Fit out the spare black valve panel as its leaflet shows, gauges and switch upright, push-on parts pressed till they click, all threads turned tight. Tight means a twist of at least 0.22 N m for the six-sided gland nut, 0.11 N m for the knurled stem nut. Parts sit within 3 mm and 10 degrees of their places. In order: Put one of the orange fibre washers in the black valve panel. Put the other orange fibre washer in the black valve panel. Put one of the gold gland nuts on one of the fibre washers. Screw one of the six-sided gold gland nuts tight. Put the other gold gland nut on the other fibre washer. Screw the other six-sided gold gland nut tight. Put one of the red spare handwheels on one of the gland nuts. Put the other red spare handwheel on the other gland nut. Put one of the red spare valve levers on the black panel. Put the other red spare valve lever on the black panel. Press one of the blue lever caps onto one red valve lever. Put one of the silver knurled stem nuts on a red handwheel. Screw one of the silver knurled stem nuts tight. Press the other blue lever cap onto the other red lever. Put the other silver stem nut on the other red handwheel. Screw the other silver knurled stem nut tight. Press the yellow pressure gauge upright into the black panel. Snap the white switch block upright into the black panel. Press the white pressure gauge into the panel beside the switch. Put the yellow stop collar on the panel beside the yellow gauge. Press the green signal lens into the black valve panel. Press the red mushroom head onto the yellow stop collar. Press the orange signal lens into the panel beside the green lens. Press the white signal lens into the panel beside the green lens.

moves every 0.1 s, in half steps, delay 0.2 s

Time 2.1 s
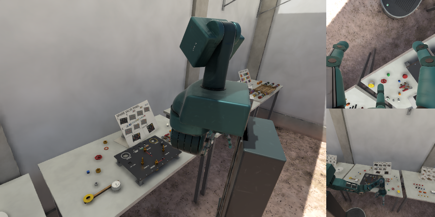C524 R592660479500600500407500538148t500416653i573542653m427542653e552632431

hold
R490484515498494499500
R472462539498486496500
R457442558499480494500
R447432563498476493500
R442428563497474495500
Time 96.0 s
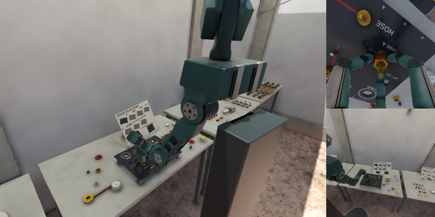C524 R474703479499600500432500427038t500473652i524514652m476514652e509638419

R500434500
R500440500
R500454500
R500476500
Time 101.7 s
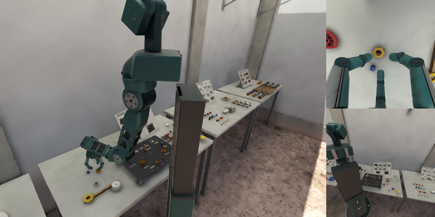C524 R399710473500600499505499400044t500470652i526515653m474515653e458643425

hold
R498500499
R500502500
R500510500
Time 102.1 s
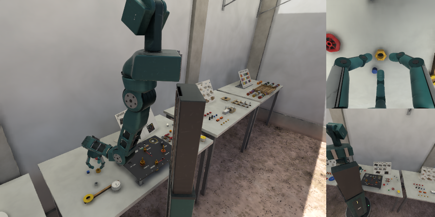C524 R400710474500600500505500400044t500470652i526515653m474515653e457643425

R500520500
R498528499
R498530499
R500530497
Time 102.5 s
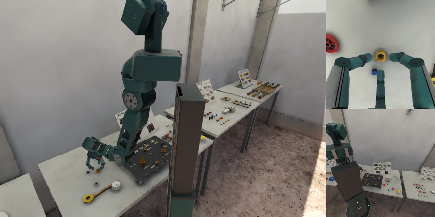C524 R400712474501600500505500400044t500470652i526515653m474515653e457643425

R501526498t500502500i497498499m503498499
R500516500t500504500i495497499m505497499
R500508500t500504500i495497500m505497500
R500504500t500504500i496498500m504498500
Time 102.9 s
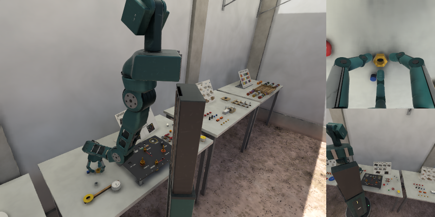C524 R400718473501600500505500400043t500470652i526515653m474515653e456642425

R500504500t500504500i496498500m504498500
Rt500504500i496498500m504497500
R500502500t500504500i496498500m504498500
Rt500499500i496498500m501500500
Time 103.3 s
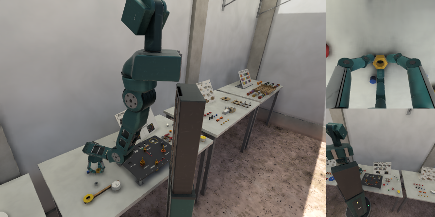C524 R400720474500600500505500400030t500476652i520511652m480511652e455642426

Rt500503499i495497498m505497498
Rt500507497i491495495m510494495
Rt500510496i489494494m512493494
R500496500
R502472501
R510446503500502500500i489494494m512493494
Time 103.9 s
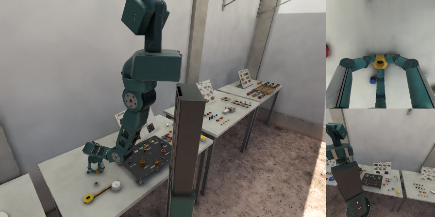C524 R400720474500600500505500400025t500478652i518510652m482510652e455642426

R537432512500504500500
R566434524500508500500t500510496i488493494m513492493
R587448531500512500500
R595462535500514500500
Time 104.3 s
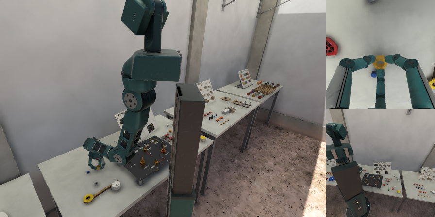C524 R405709475500600500502500400025t500478652i517510652m482510652e463644423

R600474537500516500500
R600478537498518499500
R600480537500518497500
R600480537501520498500
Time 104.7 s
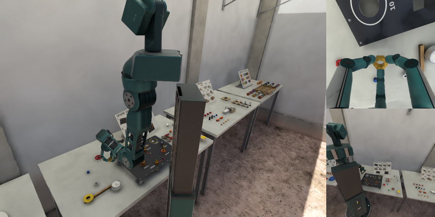C524 R425701483499600500492500400025t500478652i517510652m482510652e472646420

R601480538501520498500
R601480535501522498500
R600478537501522498500
R600478537500520497500
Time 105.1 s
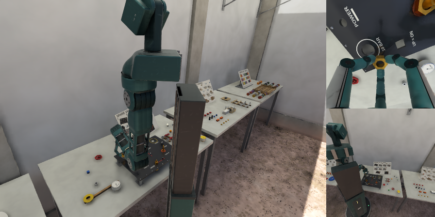C524 R446697491499600500477500403025t500478652i517510652m482510652e477647418

R600478539500520497500
R599480538501520498500
R600478537501520498500
R600478537501518498500
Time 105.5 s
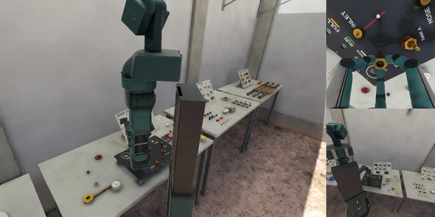C524 R468692499500600500462500407025t500478652i517510652m482510652e478646421

R601480538501516498500
R601480538501514498500
R600484537498514499500
R594490534498512499500
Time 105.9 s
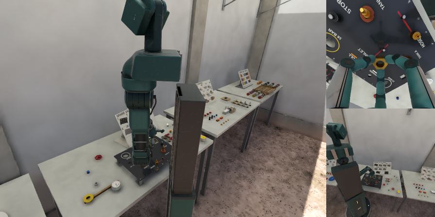C524 R489688507499600500451500413025t500478652i517510652m482510652e481645428

R576504527501508498500
R553514518501504498500
R526512509501502498500
R507504504
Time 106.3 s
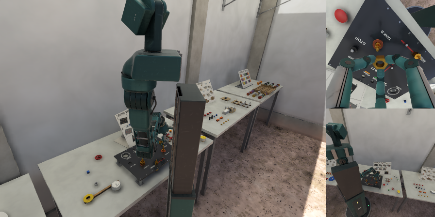C524 R507687513499600500445499417025t500478652i517510652m482510652e485643436

Rm512492494
Rm512492494
Rm512491494
R498506499m512491494
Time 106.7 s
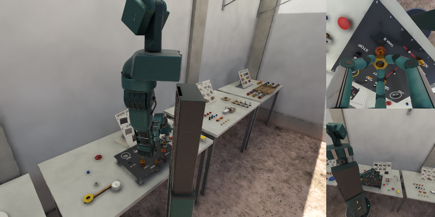C524 R509688514500600500444500417025t500478652i517510652m482510652e486643436

R498510499m512491494
R498512499m512491494
R498510499m512491494
R500512497m512491494
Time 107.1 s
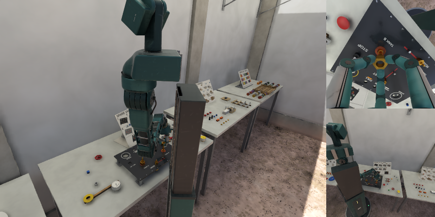C524 R509690514500600500444500417025t500478652i517510652m482510652e485643436

R500512500i489493494m512491493
R502510501i489493494m512491493
R500510500i489493495m512491494
R500512500i489492495m512491494
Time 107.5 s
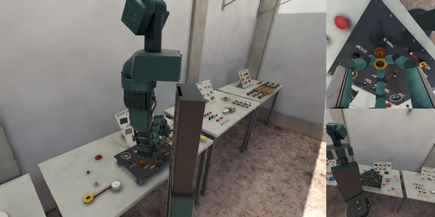C524 R509692514500600500444500417025t500478652i517510652m482510652e485643436

R500512500m512491494
R500510500i488492494m512491494
R501510498i488492494m512491494
R501512498i489492494m512491493
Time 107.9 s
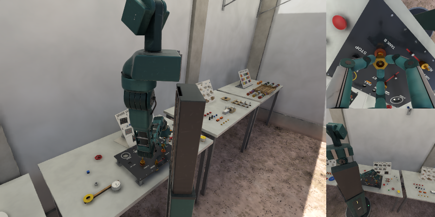C524 R509695514500600500444500417025t500478652i518510652m482510652e485643435

R500510500i489492494m512491493
R500510500i489492494m512491493
R498512499i489492494m512491494
R500512500i489492494m512491494
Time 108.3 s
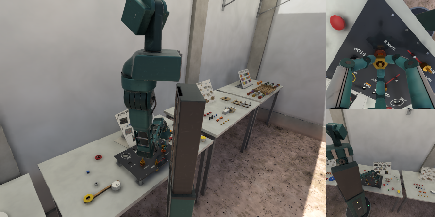C524 R509697514500600500444500417025t500478652i518510652m483510652e485644435

R500510500i489492494m512491494
R500510500i489492494m512491494
R500512500i489492494m512491493
R500512500i489492494m512491493
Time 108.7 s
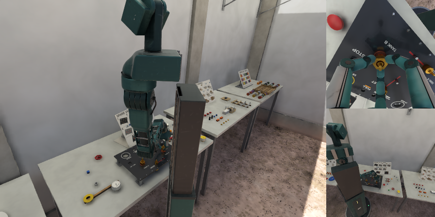C524 R509699514500600500444500417025t500478652i518510652m482510652e485644435

R500510500i489492494m512491493
R500510500i489492494m512491494
Ri489492494m512491494
Ri489492494m512491494
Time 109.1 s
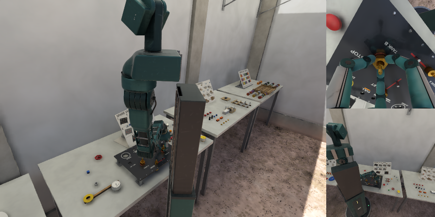C524 R509702514500600500444500417025t500478652i518510652m483510652e485644435

R500502500i489492494m512491493
Ri489492494m512491493
R500502500500510500500i489492494m512491493
R500502500500548500500i489492494m512491494
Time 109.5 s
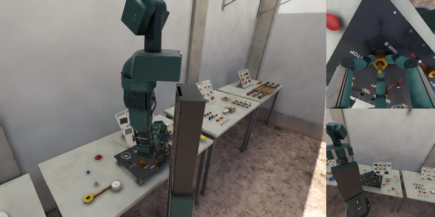C524 R509703514500600500444500417025t500478652i518510652m483510652e485644435

R500502500500588500500i489492494m512491494
R500502503500606500500i489492494m512491494
R500502503497612500500i489492495m512491494
R502502501497614500500i489492495m512491494
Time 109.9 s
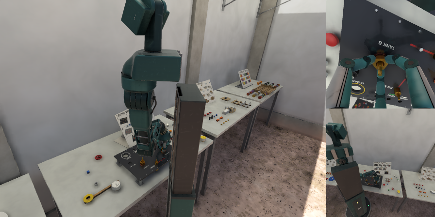C524 R509703514500600501410500457025t500478652i517510652m482510652e484642441

R502502501498614499500i489492495m512491494
R500502500500612500500i489492494m512491494
R500502500500612500500i488492494m512491494
R502502501499614502500i489492494m511491494
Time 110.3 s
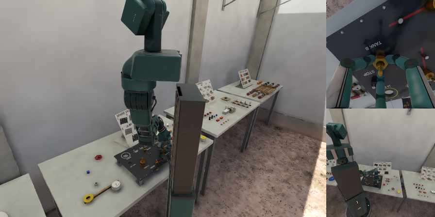C524 R509703514500600501407500537025t500479652i518510652m483510652e485635456

R500500500497606503500t500507497i491494496m509493495
R501500498499570502500t500503499i497498499m503497499
R501502498499524502500t500499500i501500500m499500500
R500502500499462502500t500499500
